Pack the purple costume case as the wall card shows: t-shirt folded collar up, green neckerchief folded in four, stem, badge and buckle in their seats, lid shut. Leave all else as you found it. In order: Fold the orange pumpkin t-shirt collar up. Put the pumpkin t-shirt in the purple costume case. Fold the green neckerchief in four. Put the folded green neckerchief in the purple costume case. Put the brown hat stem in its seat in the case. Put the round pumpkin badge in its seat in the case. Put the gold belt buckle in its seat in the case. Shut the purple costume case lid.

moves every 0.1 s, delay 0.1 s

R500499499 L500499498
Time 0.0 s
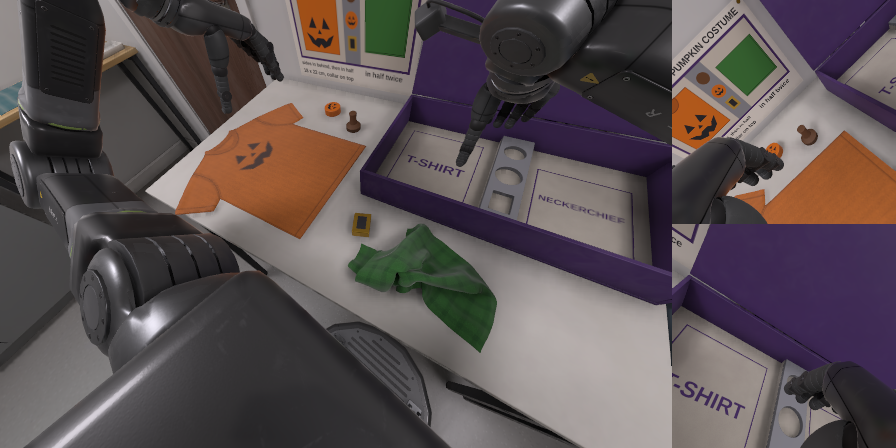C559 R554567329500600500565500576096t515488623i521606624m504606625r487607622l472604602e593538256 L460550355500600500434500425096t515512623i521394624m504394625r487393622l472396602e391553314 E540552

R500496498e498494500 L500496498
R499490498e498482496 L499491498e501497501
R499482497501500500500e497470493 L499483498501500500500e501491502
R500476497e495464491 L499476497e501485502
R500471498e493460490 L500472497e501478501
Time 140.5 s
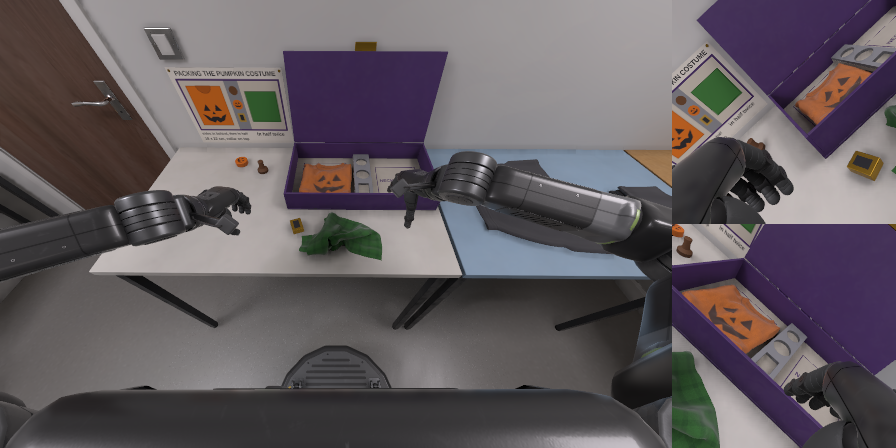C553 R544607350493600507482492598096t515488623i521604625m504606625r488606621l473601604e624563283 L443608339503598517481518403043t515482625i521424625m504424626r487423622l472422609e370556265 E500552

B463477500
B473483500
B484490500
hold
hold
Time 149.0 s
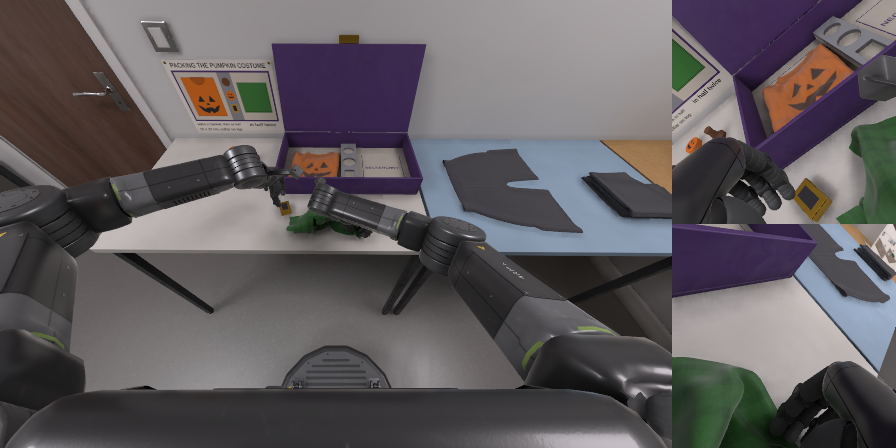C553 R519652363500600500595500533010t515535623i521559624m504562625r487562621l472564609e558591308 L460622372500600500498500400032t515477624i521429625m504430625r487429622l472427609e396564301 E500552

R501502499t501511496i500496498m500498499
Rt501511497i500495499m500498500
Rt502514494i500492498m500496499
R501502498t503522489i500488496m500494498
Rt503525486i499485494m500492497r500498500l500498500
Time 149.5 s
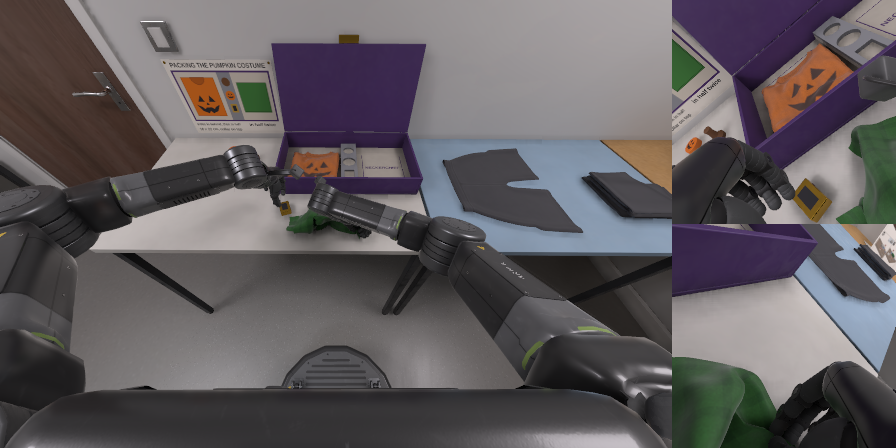C553 R519652363500600500595500533000t516544621i521557624m504559624r487558621l472560609e557591308 L460622371500600500498500400032t515477624i521429625m504430625r487429622l472427609e396564301 E500552

Rt504527484i499484493m501491497
R501502499t504529482i499482492m501490496
Rt504530482i499481492m501489496r500499500
Rt504531481l500499500
Ri501480491r500499500
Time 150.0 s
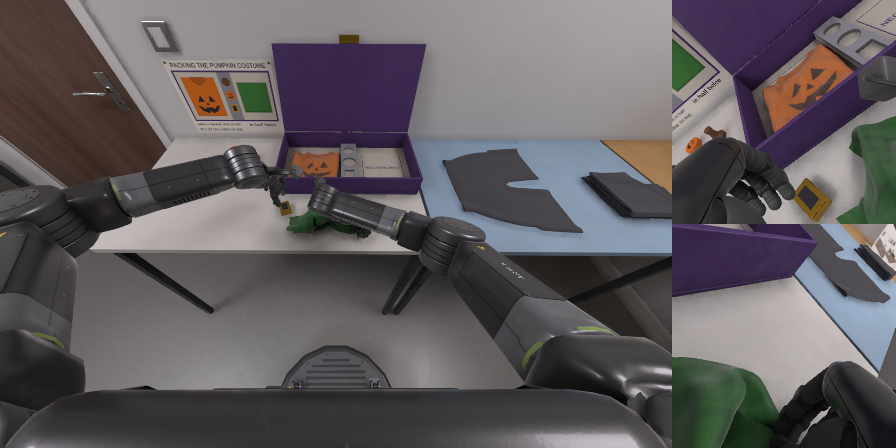C553 R519652363500600500595500533000t515546620i516557624m504559624r487556621l472558609e557591308 L460622372500600500498500400032t515477624i521429625m504430625r487429622l472427609e396564301 E500552

Rt506531481i504479491m500488496r500498500l500498500
Rm500488495
Ri499478490
Rt504530480i502477490r500499500l501499500
hold
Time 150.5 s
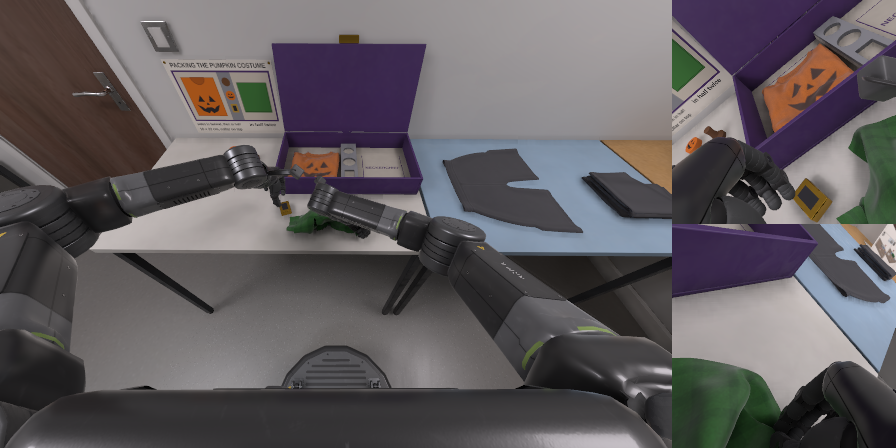C553 R519652363500600500595500533000t518548620i519558624m503555624r487554621l472556609e557591308 L460622372500600500498500400032t515477624i521429625m504430625r487429622l472427609e396564301 E500552

hold
Rm501491496r500499500l500499500
hold
Rt503531480
R502498499
R504497499500498501500i499476489
R507494499500497501500m502491496r500499500l500499500
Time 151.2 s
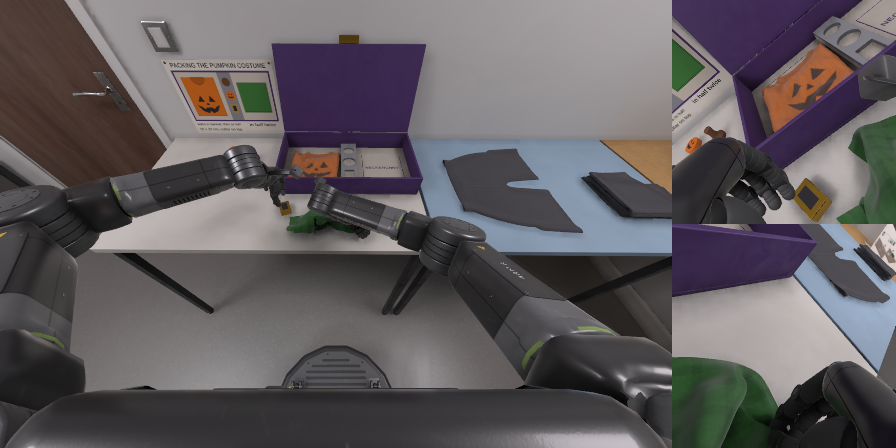C553 R520651362500600500594500533000t519548621i521558625m503553624r487552621l472554609e558591308 L460622372500600500498500400032t515477624i521429625m504430625r487429622l472427609e396564301 E500552

R509490498500496501500t503531480
R511487498500495500500
R513488499500494500500m500491495
R515491499500493500500i500474488
R516494499500491500500t503531479
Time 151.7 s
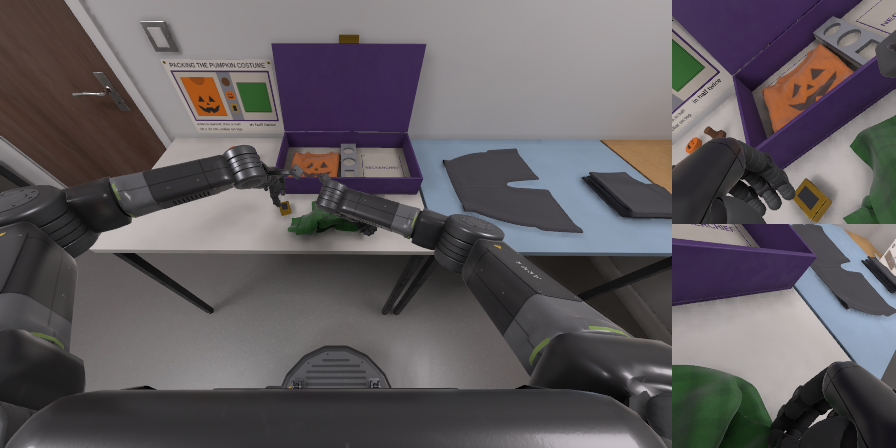C553 R525647362500600500591500542000t519549621i520559625m504553624r487551621l472553609e567589308 L460622371500600500498500400032t515477624i521429625m504430625r487429622l472427609e395564301 E500552

R517497500500490500500
R518498500500490500500
R519498500500490500500
R520498501500489501500
R520498502500489501500
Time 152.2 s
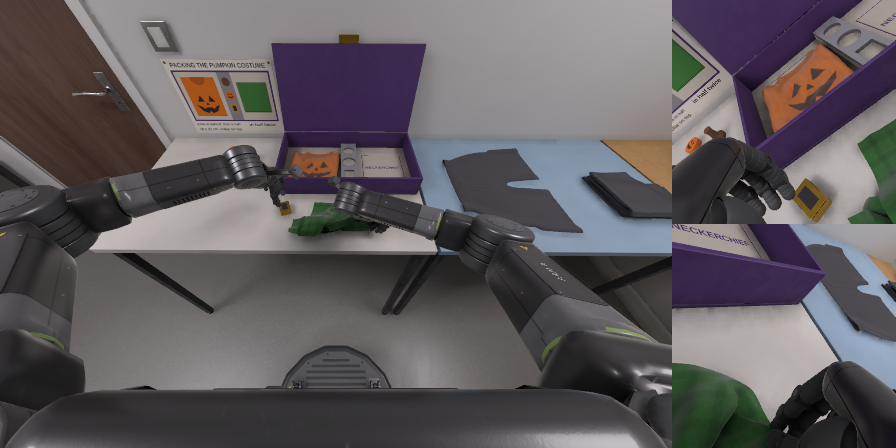C553 R533646362499600500582501557000t519549621i521559625m504552623r487551621l472553609e579588306 L460622371500600500498500400032t515477624i521429625m504430625r487429622l472427609e395564301 E500552

R520498502500490500500e525492496
R520498501500490500500
R520498501500490500500
R520499501500490500500
R520499502501490500500
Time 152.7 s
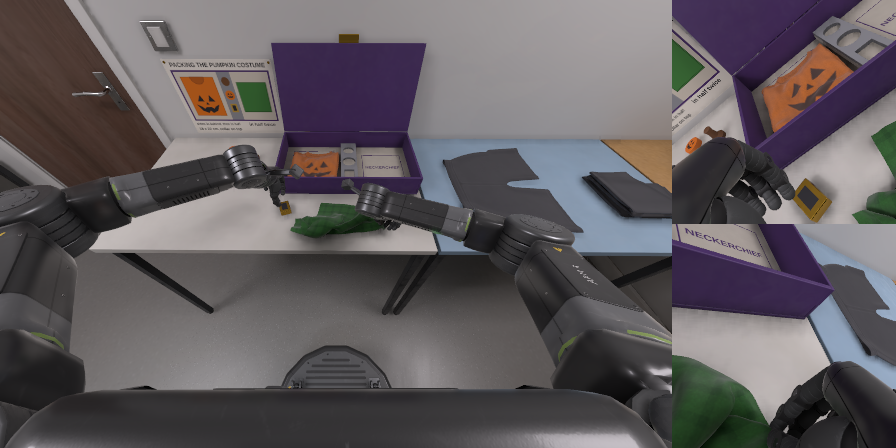C553 R542645363499600499571501570000t519549621i521559625m504552623r487551621l472553609e591585303 L460622371500600500498500400032t515477624i521429625m504430625r487429622l472427609e395564301 E500552

R520499502501490500500 L501499499
R520499502500490500500
R519499501500490500500
R519500501500491500500
R519500501500491500500
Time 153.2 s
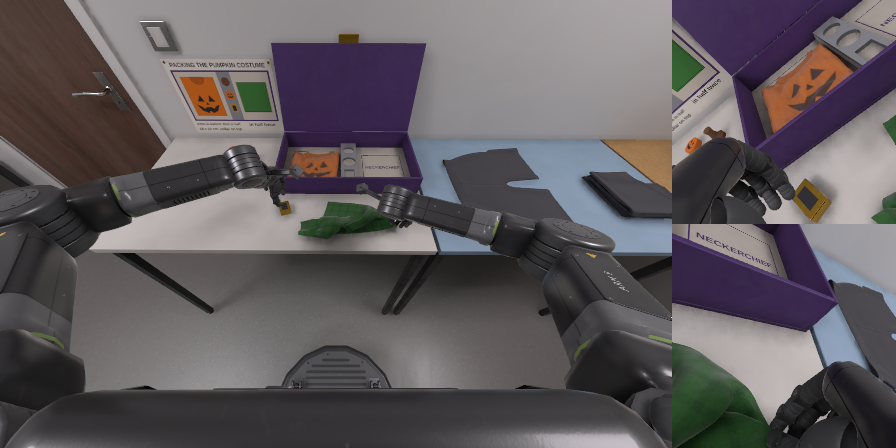C553 R552646364500600500559500581000t520549621i521559626m504552623r487551621l472553609e601582298 L460622371500600500498500400032t515477624i521429625m504430625r487429622l472427609e395564301 E500552

R519501502500491500500e518491491
R519500502500491501500
R519500502501491501500
R518501501501491500500
R518501501500491500500
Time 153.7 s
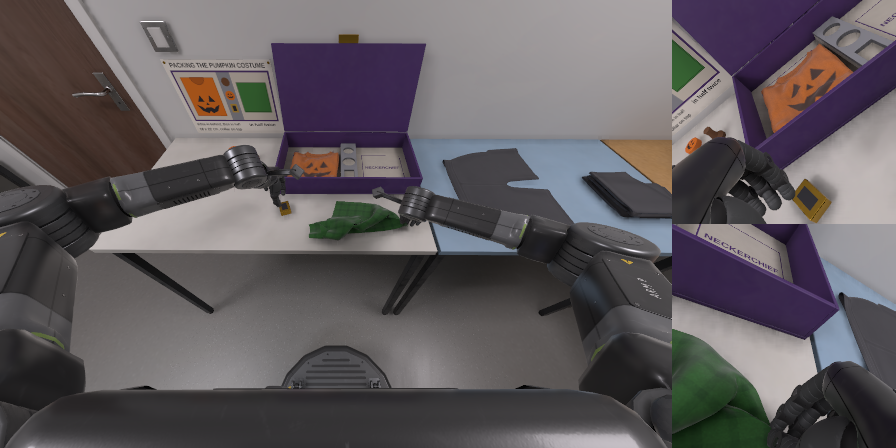C553 R561646366499600500546500589000t520549621i521559626m504552623r487551621l472553609e609579293 L460622371500600500498500400032t515477624i521429625m504430625r487429622l472427609e395564301 E500552

R517501502500491500500
R517501502500492500500
R514501501501493500500
R511501501500495500500
R508500501500496500500
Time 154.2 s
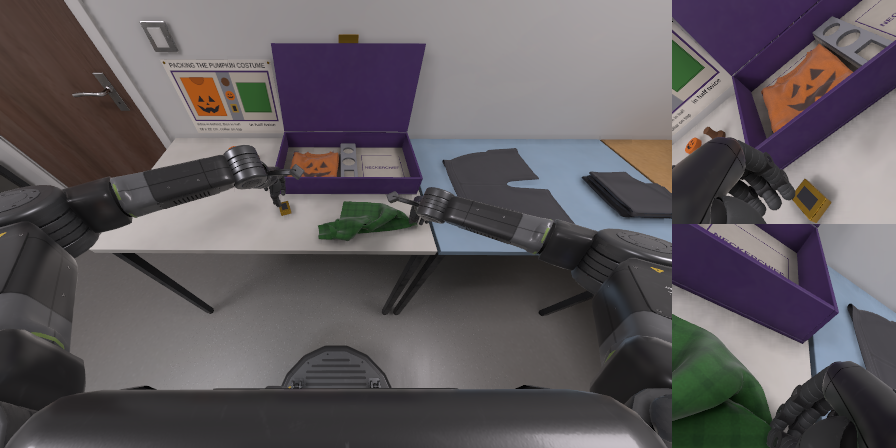C553 R568648367499600500534500594000t520549620i521559626m504552623r487551621l472553609e614577288 L460622371500600500498500400032t515477624i521429625m504430625r487429622l472427609e395564301 E500552

hold
R501499499
hold
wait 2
L506499501
L513499503
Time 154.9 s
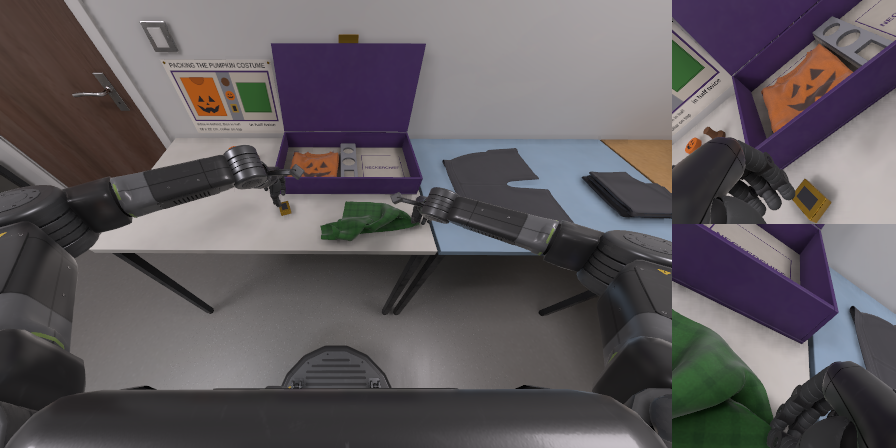C553 R569648367499600500532500595000t520549620i521559626m504552623r487551621l472553609e615577288 L461622372500600500498500400032t515477624i521429625m504430625r487429622l472427609e396564302 E500552

L521499505500501500500
L526500507
L531501508
L533502509501501500500
L533503509e528502515
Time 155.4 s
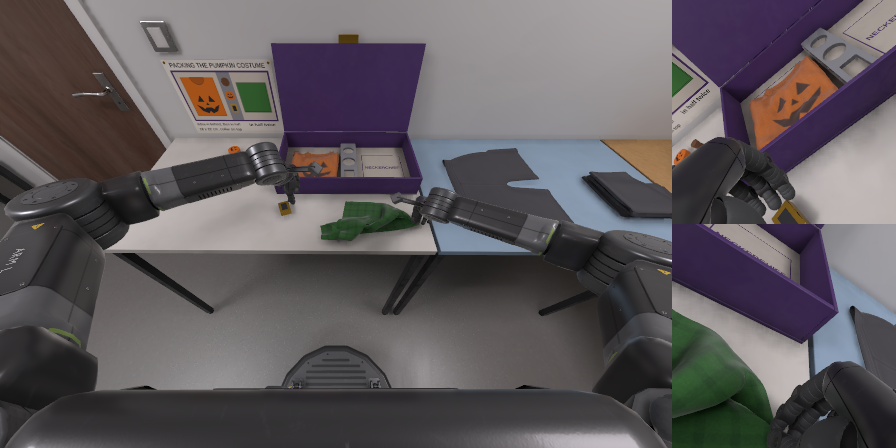C553 R569648367499600500532500595000t520549620i521559626m504552623r487551621l472553609e615577288 L474623375500600500497500400032t515477624i521429625m504430625r487429622l472427609e406566308 E500552

L532504509500501500500
L531504509500501499500
L530506508
L529507508501501500500
L529507508501502500500
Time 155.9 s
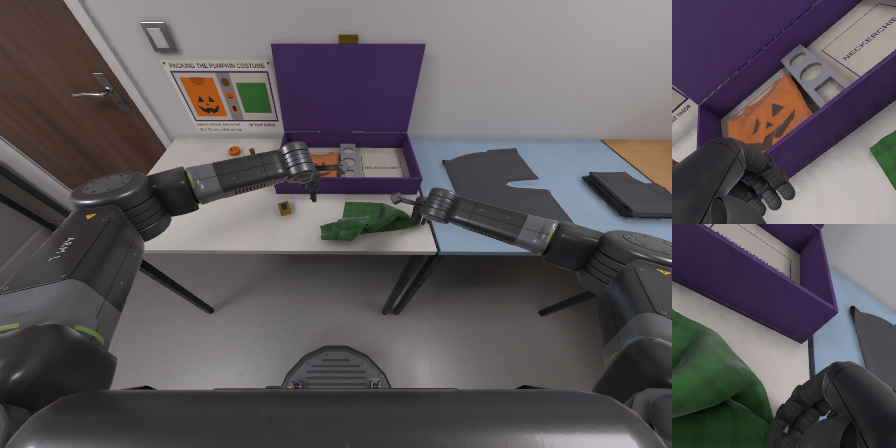C553 R569648367499600500532500595000t520549620i521559626m504552623r487551621l472553609e615577288 L489626380500600500495500400032t515477624i521429625m504430625r487429622l472427609e420568314 E500552

L527507508
L527507508
L525508508e529502506
L525509508500501500500
L524512508
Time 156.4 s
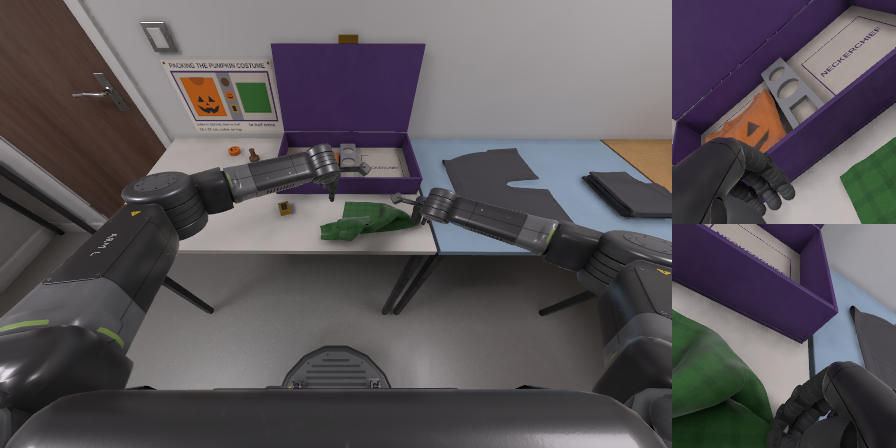C553 R569648367499600500532500595000t520549620i521559626m504552623r487551621l472553609e614577288 L503630384500600500494500400032t515477624i521429625m504430625r487429622l472427609e434570317 E500552

L523515507
L521519507
L520522506
L519523506
L517522505
